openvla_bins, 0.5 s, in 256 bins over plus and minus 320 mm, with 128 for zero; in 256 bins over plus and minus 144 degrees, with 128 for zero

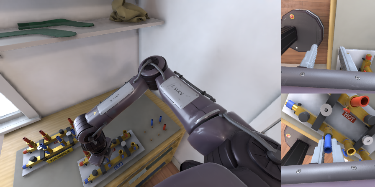R -170 320 570, 1 73 69, 27 -66 70, 14. L -307 425 396, 0 74 67, -54 -56 63, 46. Base. Camera 764, 0 -74 -67

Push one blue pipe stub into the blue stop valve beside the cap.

128 133 134 127 128 128 0 128 128 128 128 128 128 106 128 128 128
